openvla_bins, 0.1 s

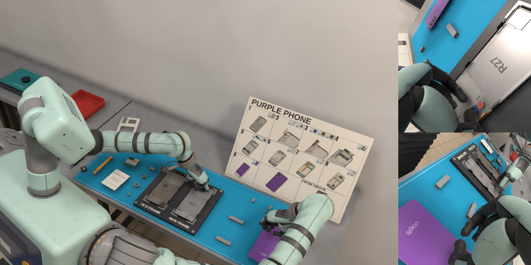R 218 302 1182, -4 75 66, -85 -38 38, 1, tips 15 29 91, 15 50 92, 6 36 62. L -8 193 1353, -10 62 78, -90 -40 20, 5, tips 14 -27 91, 15 -52 92, 5 -36 62. Base. Camera 1053, 4 -75 -66

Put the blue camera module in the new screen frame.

128 128 128 128 128 128 4 128 128 128 128 128 128 128 128 128 128 129 129 128 128 128 15 128 128 128 128 128 128 128 128 128 128 128 128
